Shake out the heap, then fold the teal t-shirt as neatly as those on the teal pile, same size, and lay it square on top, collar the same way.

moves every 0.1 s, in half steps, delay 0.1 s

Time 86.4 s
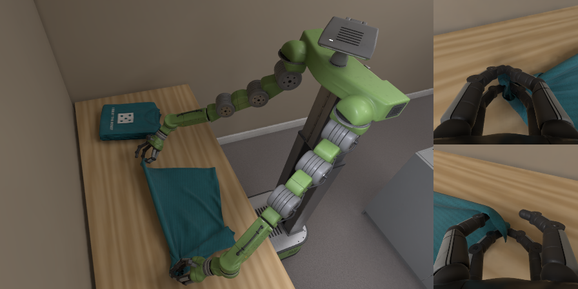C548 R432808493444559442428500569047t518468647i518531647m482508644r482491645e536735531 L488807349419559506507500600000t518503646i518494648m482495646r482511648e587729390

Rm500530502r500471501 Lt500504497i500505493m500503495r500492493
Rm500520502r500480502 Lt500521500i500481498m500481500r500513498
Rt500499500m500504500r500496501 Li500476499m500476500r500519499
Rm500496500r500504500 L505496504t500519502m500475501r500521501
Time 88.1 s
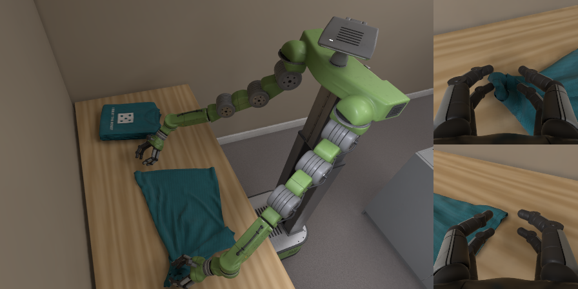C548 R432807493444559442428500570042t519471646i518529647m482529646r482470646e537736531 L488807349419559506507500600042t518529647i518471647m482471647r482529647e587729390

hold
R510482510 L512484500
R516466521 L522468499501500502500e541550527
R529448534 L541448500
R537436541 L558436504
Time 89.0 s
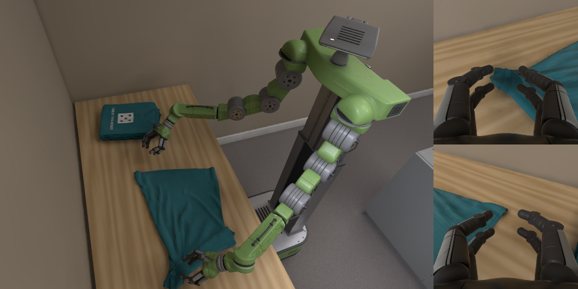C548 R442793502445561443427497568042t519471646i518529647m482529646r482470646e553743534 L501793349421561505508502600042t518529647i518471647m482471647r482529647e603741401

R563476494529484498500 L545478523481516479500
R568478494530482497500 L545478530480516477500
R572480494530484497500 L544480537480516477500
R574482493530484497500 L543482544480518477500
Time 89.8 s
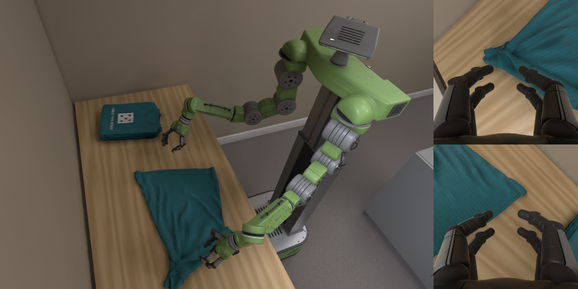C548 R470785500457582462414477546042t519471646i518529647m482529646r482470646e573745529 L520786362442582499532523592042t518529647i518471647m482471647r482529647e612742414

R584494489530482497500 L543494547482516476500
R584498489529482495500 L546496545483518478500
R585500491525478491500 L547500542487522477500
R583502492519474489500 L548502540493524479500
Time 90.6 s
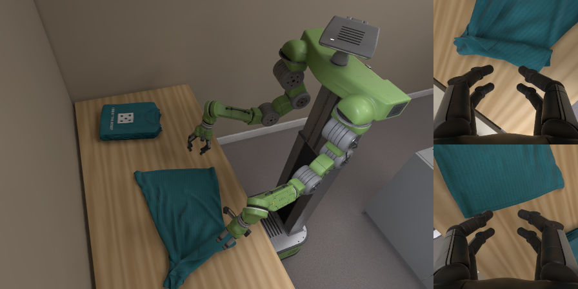C548 R505785497473594481404475510042t519471646i518529647m482529646r482470646e593745529 L539785378468595496564525572042t518529647i518471647m482471647r482529647e621742426

R592516492516470484500 L555516540500528479500
R595520490514470485500 L557518539497528479500
R598522491514472485500 L557520539497528479500
R598524491514472485500 L557522539500528479500
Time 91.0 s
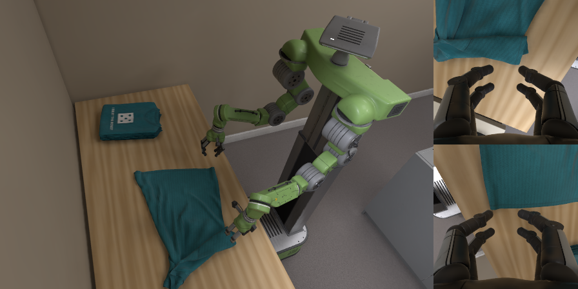C548 R523788496486598488402484488042t519471646i518529647m482529646r482470646e602745531 L551788386481598499580516558042t518529647i518471647m482471647r482529647e625742429

R594526491514474485500 L553524537500526479500
R585524491513476486500 L548522532499524482500
R569520491510480490500 L538518527499518487500
R552516494507486492500 L529512518500514488500
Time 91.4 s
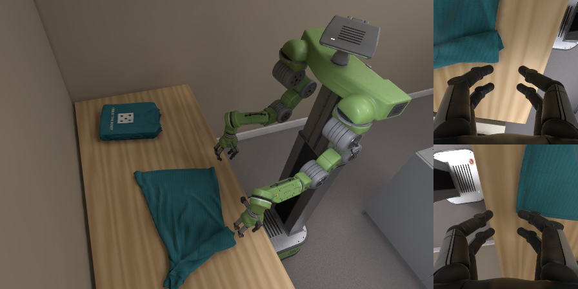C548 R542792494496600497405495470042t519471646i518529647m482529646r482470646e609744535 L562793393494600500591505542042t518529647i518471647m482471647r482529647e630742433

R529508498503492494500 L517506509
R512504500
hold
hold
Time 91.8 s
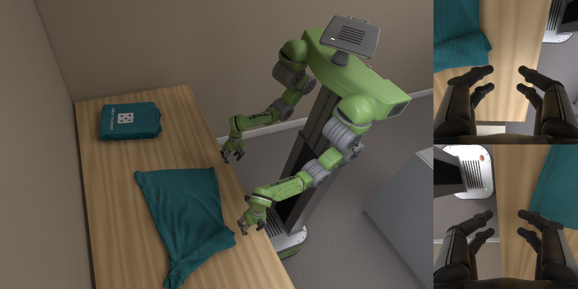C548 R549794493500600500407500464042t519471646i518529647m482529646r482470646e611743537 L566795395499600500593500536042t518529647i518471647m482471647r482529647e632743435

hold
hold
R500500500 L501498502
R498502501 L499498503
hold
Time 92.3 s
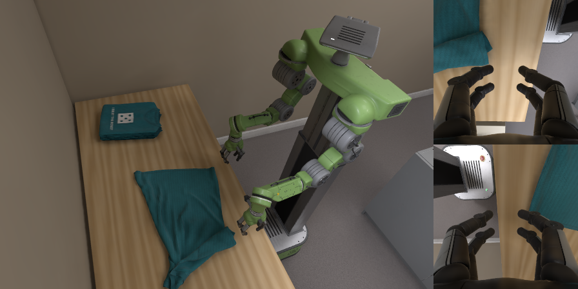C548 R549794493500600500407500464042t519471646i518529647m482529646r482470646e611743537 L566795395500600500593500536042t518529647i518471647m482471647r482529647e632742435

hold
hold
B503500500
B513500500
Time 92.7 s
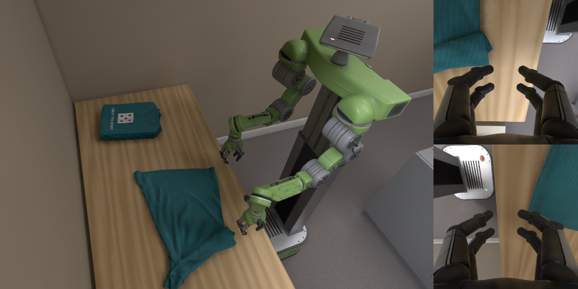C548 R548795493500600500407500464042t519471646i518529647m482529646r482470646e611743537 L566795395500600500593500536042t518529647i518471647m482471647r482529647e631742435

B527500500
B538500500
B542500501
B537500501
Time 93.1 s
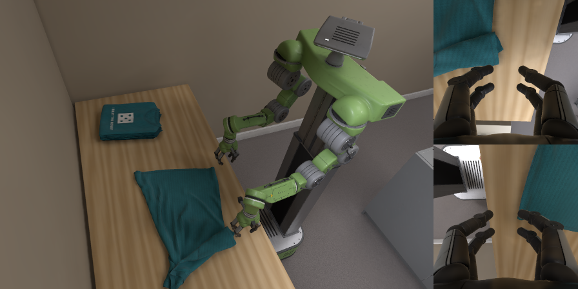C548 R539794489500600500407500464042t519471646i518529647m482529646r482470646e602743533 L556794392499600500593501536042t518529647i518471647m482471647r482529647e623742431

B526500500
hold
hold
hold
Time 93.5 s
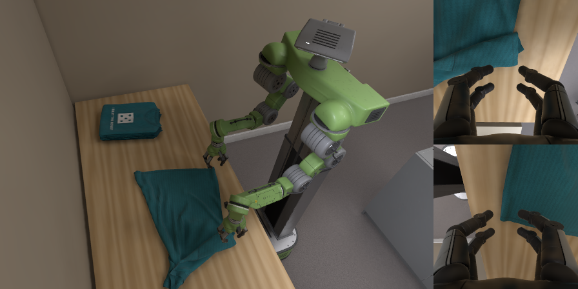C548 R528795485501600500407501464042t519471646i518529647m482529646r482470646e592743529 L545795387500600501593499536042t518529647i518471647m482471647r482529647e613742427

hold
L492504498
hold
hold
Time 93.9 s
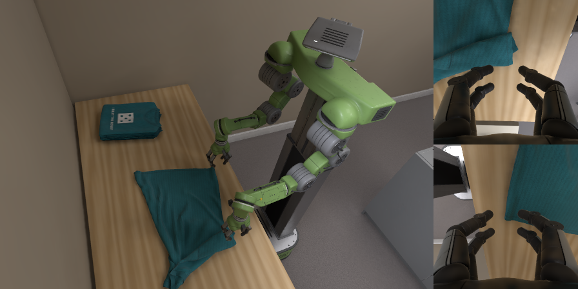C548 R531794486500600500407500464042t519471646i518529647m482529646r482470646e592743529 L548794388499600500593501536042t518529647i518471647m482471647r482529647e613742427

hold
hold
hold
R502504503500502500500i500499500m500499500r500501500 L507504501500498500500t500498500i500501500m500501500r500499500
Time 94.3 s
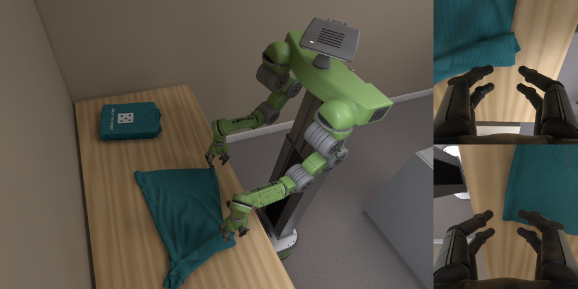C548 R530795486500600500407500464042t519471646i518529647m482529646r482470646e592743529 L547795388500600500593500536042t518529647i518471647m482471647r482529647e613742427

R497512502500504500500t500501500i500498500 L510512497500496500500t500494500i500505500m500505500r500495500
R495522503500506500500t500507499i500489498m500490498r500510498 L515522494500492500500
R496528505500508500500t500502500i500498500m500498500r500502500 L519526494500490500500t500494500i500505500m500505500r500495500
R496532505500508500500t500503499i500494499m500495499r500505499 L522532494500488500500i500505500m500505500r500495500
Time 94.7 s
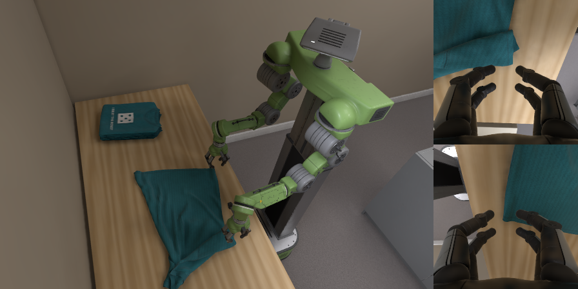C548 R529798486501600500406500467032t519475646i518523646m482524646r482475646e592744529 L549798387500600500592500540033t518524647i518475647m482475646r482525646e614743428

R498534505500508500500t500499501i500503501m500501501r500499501 L525534495498488501500t500497499i500504499m500504499r500496499
R498536505499510503500m500501501 L523536496498486501500t500492498i500511497m500511497r500489497
R498538505499510503500 L519536496500486500500t500498500i500502500m500501500r500499500
R500538504500510500500i500501500 L512538498500486500500t500502501i500499501m500499501r500501501
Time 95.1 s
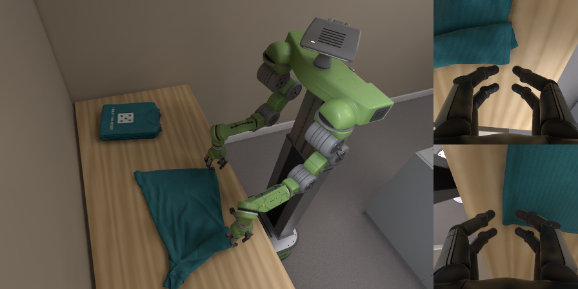C548 R528805487500600500404500473034t519474647i518525647m482525647r482475646e592746529 L554805386499600500588500548018t518517646i518483645m482483645r482517645e617746429

R499540503500510500500 L508538498498488501500
R498538501 L504540500498492501500
R501540502 L503538501
R503538501 L501538502
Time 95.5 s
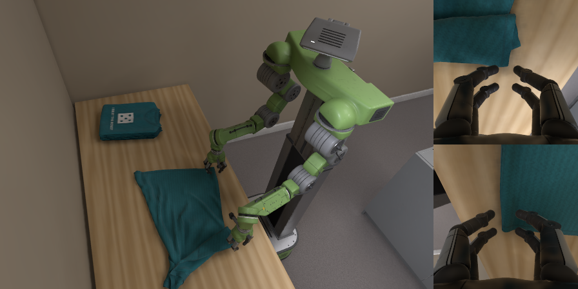C548 R528814487500600500402500478035t519474647i518525647m482525647r482475647e592749529 L555814386499600500584500555024t518520647i518480647m482480646r482520646e618748430

R502534499498502501500 L501536502
R503526501 L501528502500500500500
R501518502 L502518499
R501510502
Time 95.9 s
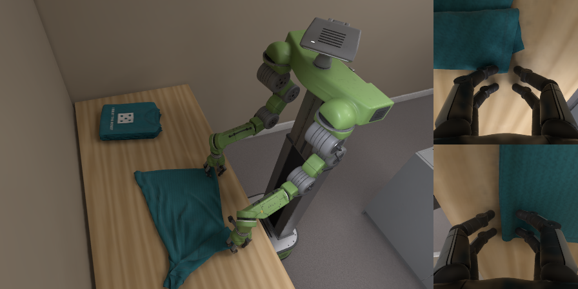C548 R528820487500600500402500479035t519474647i518525647m482525647r482475647e592751529 L555820386500600500584500554024t518520647i518480647m482480646r482520646e618750430

L503502501
hold
Li500499501
Rt500503500i500498501m500498501r500503500 L501502502t500497499i500501500m500502500r500498500
Rt500506500i500496500m500496500r500505500 Lt500494499i500504500m500504500r500496500
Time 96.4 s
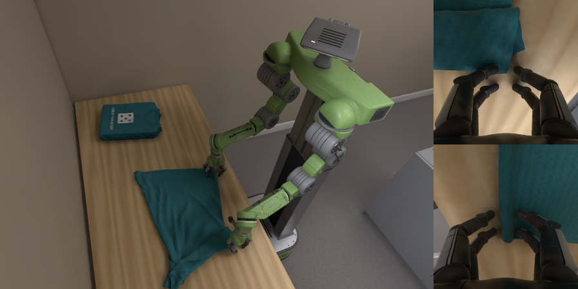C548 R528821487499600499402499479034t519474647i518524646m482524646r482475647e593751529 L555821385499600500584501555024t518520647i518480646m482480646r482520646e618751430

Ri500496500m500496500r500505500 Lt500495500m500504500r500496500
Rt500506500i500495500m500495500r500505500 Lt500496500m500504500r500496500
Rt500506500i500495500m500496500r500505500 Lt500496500i500503500m500504500r500496500
Rt500506500i500495500m500496500r500505500 Lt500496500i500503501m500504500r500496500
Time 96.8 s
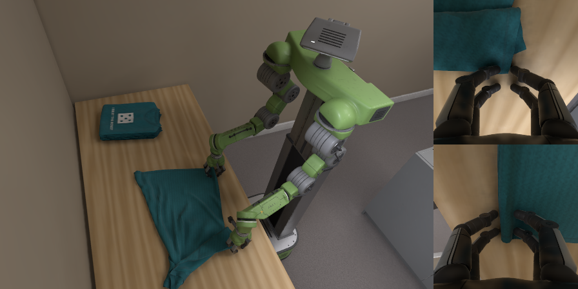C548 R528821487499600499402499479024t519481647i518521646m482521646r482480647e593751529 L555821385499600500584501555015t518515646i518484646m482484646r482516646e618751430

Rt500506500i500495500m500496500r500505500 Lt500496500i500503501m500505500r500495500
Rt500506500i500495500m500496500r500505500 Lt500496500i500503501m500505500r500495500
Rt500506500i500495500m500496500r500505500 Lt500496500i500504500m500505500r500495500
Rt499506500i500495500m500496501r500505500 Lt500496500i500505500m500505500r500495500
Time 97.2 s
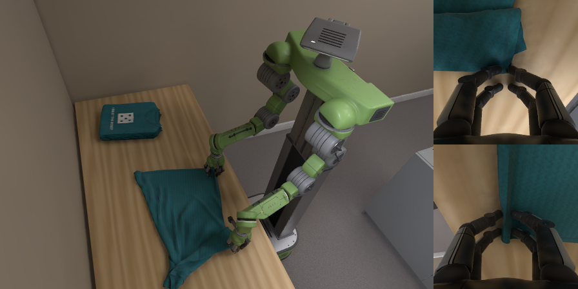C548 R528821487499600499402499479011t519489647i518515646m482517646r482486647e593751529 L555821385499600500584501555007t518510646i518486646m482489646r482511646e618751430

Rt499506500i500495500m500496501r500505500 Lt500496500m500505500r500495500
Rt500506500i500495500m500496500r500505500 Lt500496500i500504500m500505500r500495500
Rt500506499i500495500m500495500r500505500 Lt500495500i500504500m500505500r500495500
R504504502t500506499i500499500m500495500r500505500 Lt500495499i500505500m500506499r500494499
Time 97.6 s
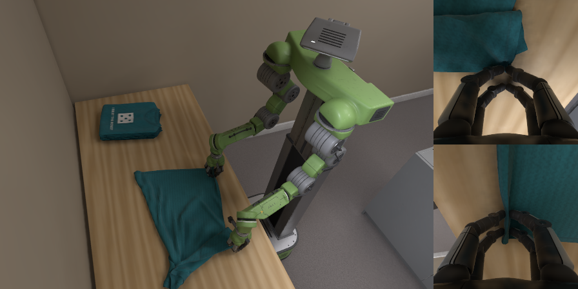C548 R528821487499600499402499479003t518494648i518512647m482513647r482491647e593751529 L555821385499600500584501555000t518506647i518490646m482493647r482507647e618751430

R504504502502500499500t500503499m500495500r500506500 Lt500494497i500507497m500509496r500491496
Ri500498499m500494499r500507499 Lt500484491i500522489m500524487r500477487
Rt500509496i500489496m500490496r500510495 Lt500476485i500534479m500535476r500465476
Rt500519490i500475488m500477488r500523486 Lt500474483i500536476m500538473r500463473
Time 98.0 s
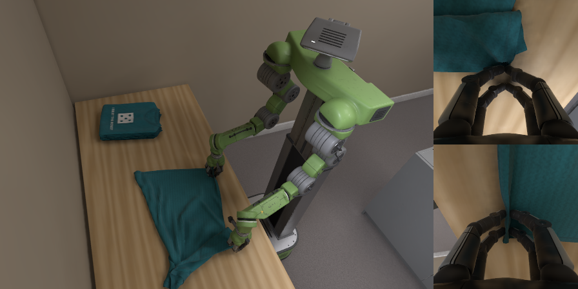C548 R528820487499600500402499479003t519495648i518513648m482512648r482494648e593751529 L555821385499600500584501555000t518504647i518491647m482494647r482505647e618751430

Rt500527483i500464479m500465478r500534476 Lt500477485i500533478m500537474r500463474
Rt500529482i500461476m500463476r500537474
Rt500528482
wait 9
L501492502
L501482502
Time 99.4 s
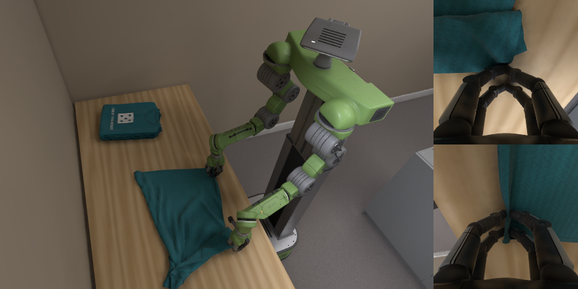C548 R528821487499600500402499479000t519496648i518513647m482510647r482494647e593751529 L555821385499600500584501554000t518502646i518493646m482495647r482505647e618751430

L501476502
L501474502499498498500
L500474500
L500476500
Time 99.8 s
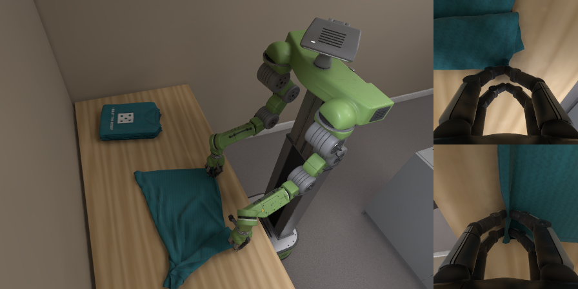C548 R528821487499600500402499479000t519496648i518513647m482510647r482494647e593751529 L555817386500600500584500555000t518502646i518493646m482495647r482505647e618749430

L501486502502500499500
L501494502t500480487i500531481m500533478r500467478
hold
Lt500479487i500532480m500534477r500466477
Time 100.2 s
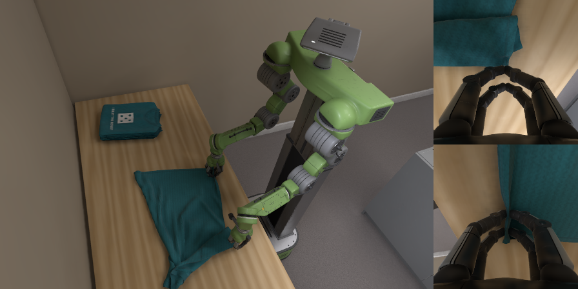C548 R528821487499600500402499479000t519496648i518513647m482510647r482495647e593751529 L555814386500600500583500555000t518502646i518493646m482495647r482505647e618748430

Lt500483490i500525485m500527482r500473482
Lt500490494i500516492m500518490r500482490
L500500500t500497498i500506497m500508495r500492495
L498500501t500500499i500502499m500504497r500496497
Lt500500499i500501499r500496498
Li500502499m500504498r500496498
Lr500496498
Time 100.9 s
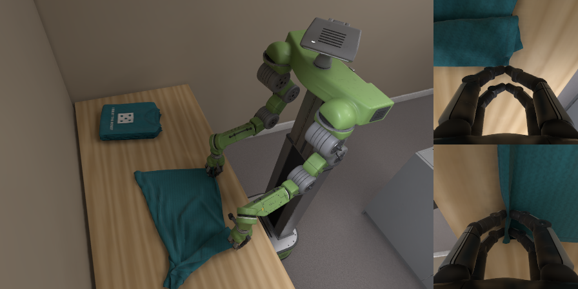C548 R528821487499600500402499479000t519496648i518513647m482510647r482495647e593751529 L555814386500600500583499555000t518505646i518492646m482494646r482506646e617748430

Lm500504498
hold
Lt500498499r500496498
L500504500
L498514501
L496520500i500503499
L494522501
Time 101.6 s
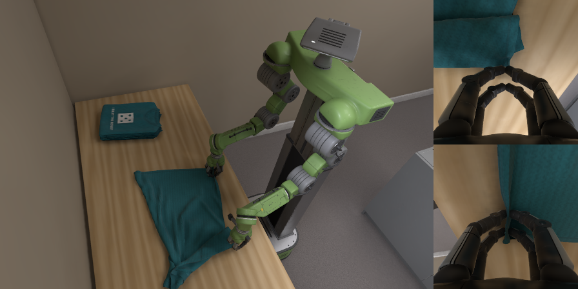C548 R528821487499600500402499479000t519496648i518513647m482510647r482495647e593751529 L554816386501600500583499555000t518505646i518492646m482494646r482506646e617749430

L494522501499502503500
L497524502
L498516501t500496499m500505498r500495498
L499508503500500500500t500487494i500516492m500518491r500482491
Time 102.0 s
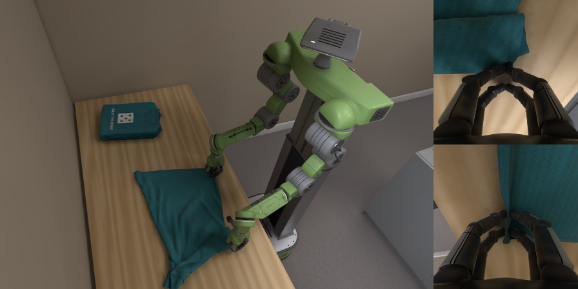C548 R528821487499600500402499479000t519496648i518513647m482510647r482495647e593751529 L553821386500600500584500555000t518505646i518492646m482494646r482506646e616750429

Lt500479488i500528483m500531481r500470481
Lt500476485i500533478m500536475r500464475
Lm500535476r500465476
hold
L502500499t500477486m500535476r500465476
L503500494
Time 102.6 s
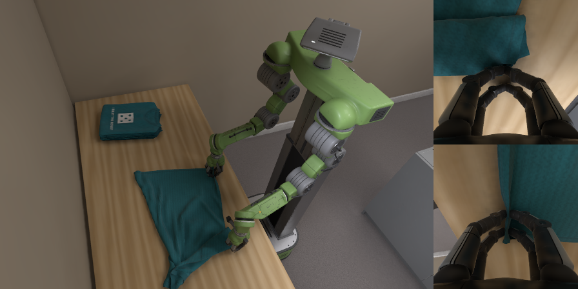C548 R528821487499600500402499479000t519496648i518513647m482510647r482495647e593751529 L553821386500600500584500555000t518502645i518492645m482495645r482505645e616750429

L506500490r500464476
L507500484i500534478m500536476
L510500481
L511500478
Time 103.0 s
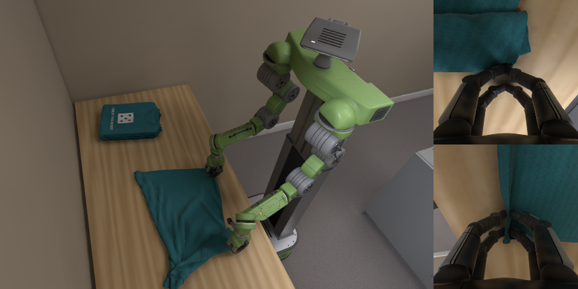C548 R528821487499600500402499479000t519496648i518513647m482510647r482495647e593751529 L554821383500600500584500555000t518502645i518492645m482495646r482504646e616750429

L511500475
L511500475
L512500477
L512500477
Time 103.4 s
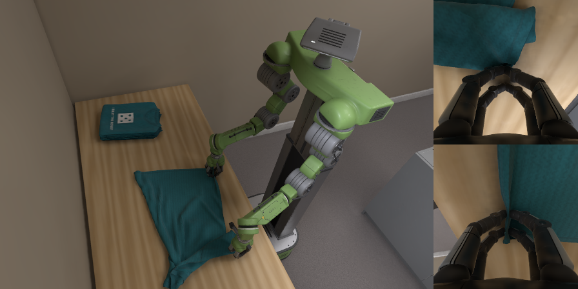C548 R528821487499600500402499479000t519496648i518513647m482511647r482495647e593751529 L556821378500600500584500555000t518502645i518492645m482495646r482505646e615751427

L511500475
L511500475
L511500478
L509500479
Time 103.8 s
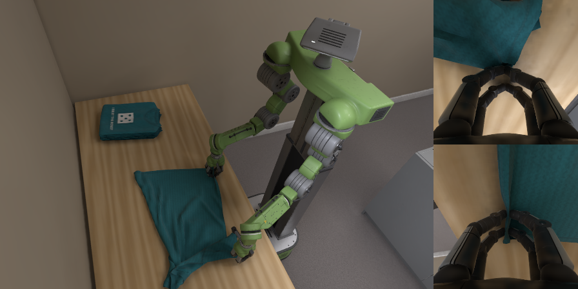C548 R528821487499600500402499479000t519496648i518513647m482511647r482495647e593751529 L559821373500600500584500555000t518502645i518492645m482495646r482505646e614751426

L508500482
L507500487
L505500493
hold
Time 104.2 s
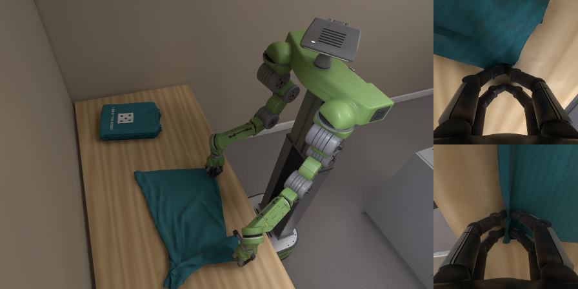C548 R528821487499600500402499479000t519496648i518513647m482511647r482495647e593751529 L560821370500600500584500555000t518502645i518492645m482495646r482505646e613751424

hold
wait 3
L500492500i500534479
L501482502499502498500t500487491i500524486m500525484r500475484
L499472503499506498500t500509499i500500497m500499496r500501496
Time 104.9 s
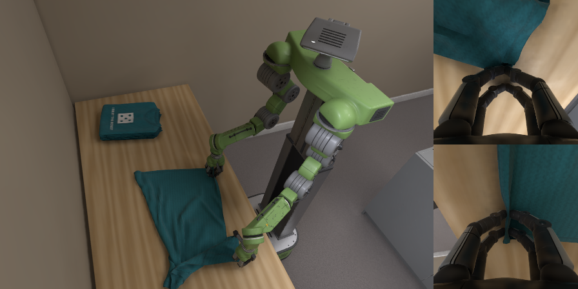C548 R528821487499600500402499479000t518496648i518513647m482511647r482495647e592751529 L560821369500600500584500555000t518502645i518492645m482495646r482505646e613751424

L496466505500508500500t500522501i500480501m500478500r500522500
L494464506500510500500t500520502i500476502m500475501r500525501
L493468508500510500500t500519502
L490474515500512500500
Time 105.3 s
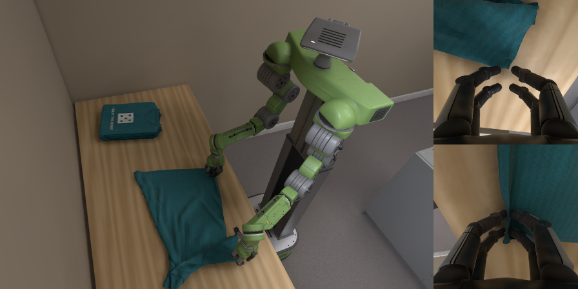C548 R528821487499600500402499479000t518496648i518513647m482511647r482495647e592751529 L559814370500600500586500550025t518520646i518479646m482480646r482520646e613749425

L484478521500514500500t500506500
L482482524500516500500
L481488527500514500500
L485492522502510499500
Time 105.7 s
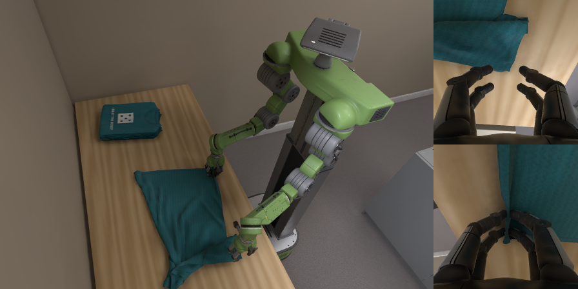C548 R528821487499600500402499479000t518496648i518513647m482511647r482495647e592751529 L556809373500600499591500542045t518530647i518470647m482470647r482530646e613747426

L488496516502506499500e498504501
L494498510500504500500e498506501
hold
hold
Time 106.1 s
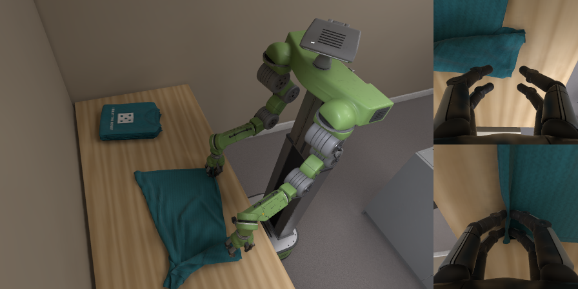C548 R528821487499600500402499479000t518496648i518513647m482511647r482495647e593752529 L554809377501600499593500536045t518530647i518470647m482470647r482530646e613748426

hold
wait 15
L496502500500502500500
L489508501500504500500
L483516503501508502500
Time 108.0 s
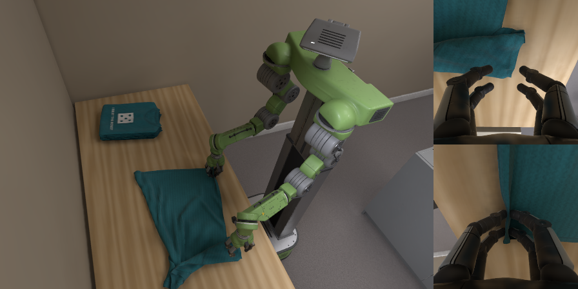C548 R528821487499600500402499479000t518497647i518513647m482511647r482495647e593752529 L553809377501600500593500536045t518530647i518470647m482470647r482530646e613748426

L481522504501512502500
L485526502501512502500
L489530501500510500500
L497534502500506500500
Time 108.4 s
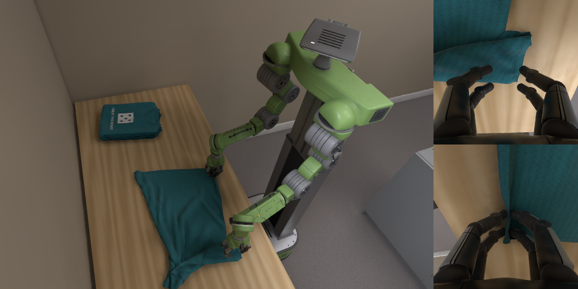C548 R528821487499600500402499479000t518497647i518513647m482511647r482495647e593752529 L550813377500600500596500529045t518531647i518470647m482470647r482530646e611749424

L499532503
L502526503
L501520502
hold
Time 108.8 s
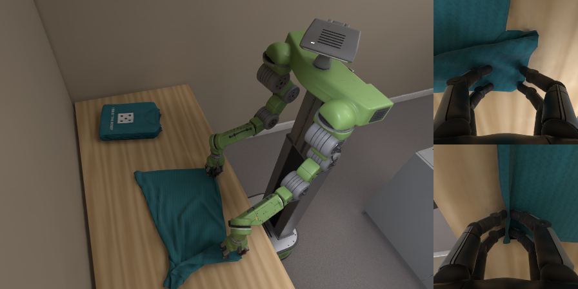C548 R528821487499600500402499479000t518497647i518513647m482511647r482495647e593752529 L549820378500600501596500526045t518531647i518470647m482470647r482530646e610751424

hold
hold
Rr500536475 Lt500497500i500502500m500503500r500498500
L503504501500500500500t500495500i500504500m500505500r500495500
hold
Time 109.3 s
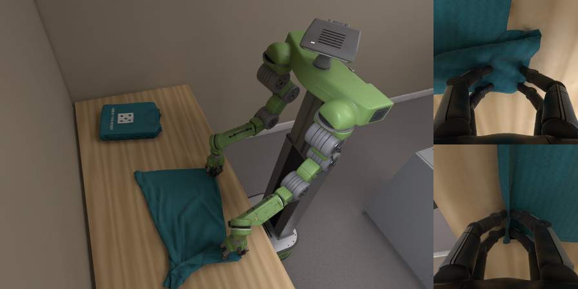C548 R528821487499600500402499479000t518497647i518513647m482511647r482495647e593752529 L549821377500600500596500527044t518530647i518470646m482470646r482530646e610752424

Lt500495500i500504500m500505500
Lt500495500i500504500m500505500r500496500
Lt500495500i500504500m500505500r500496500
L502504503t500495500i500504500m500505500r500496500
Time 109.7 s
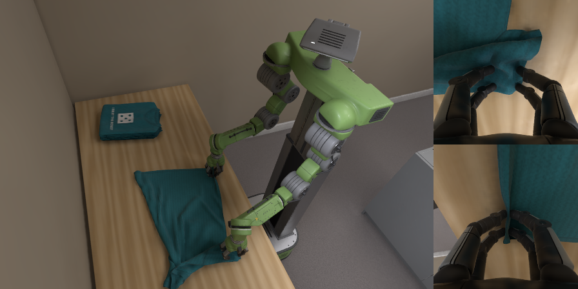C548 R528821487499600500402499479000t518497647i518513647m482511647r482495647e593752529 L549821377499600500596500527034t518524647i518474646m482476646r482526646e610752424

Lt500495500i500504500m500505500r500496500
Lt500495500m500505500r500496500
Lt500495500i500504500m500505500r500496500
Lt500495500m500505500r500496500
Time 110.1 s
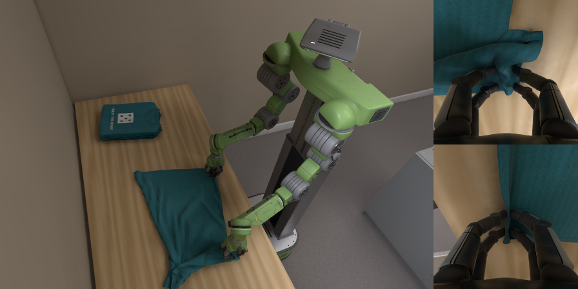C548 R528821487499600500402499479000t519497647i518513647m482511647r482495647e593752529 L549821378499600500596500527024t518517646i518478646m482481646r482522646e610752424

L503504501t500495500i500504500m500505500r500496500
Lt500495500i500504501m500505500r500496501
Lt500495500m500505500r500496501
Lt500495500i500504500m500505500r500496500
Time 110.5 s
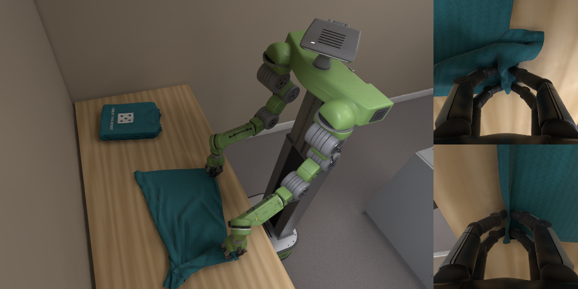C548 R528821487499600500402499479000t519497647i518513647m482511647r482495647e593752529 L549821377499600500596501526014t518511646i518481646m482487647r482517646e610752424

Lt500495500i500505500m500505500r500495500
Lt500495500i500505500m500505500r500495500
Lt500495500i500505500m500506500r500495500
Lt500495500i500505500m500506500r500494500
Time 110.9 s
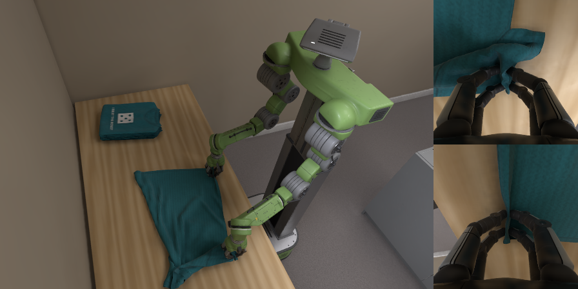C548 R528821487499600500402499479000t518497647i518513647m482511647r482495647e593752529 L549820377499600500596501527005t518506647i518485647m482491647r482513647e610752424

Lt500495500i500506500m500507500r500494500
Lt500498499i500507499m500507499r500494499
Li500502499m500503498r500493499
Lt500496498i500505498m500506497r500496498
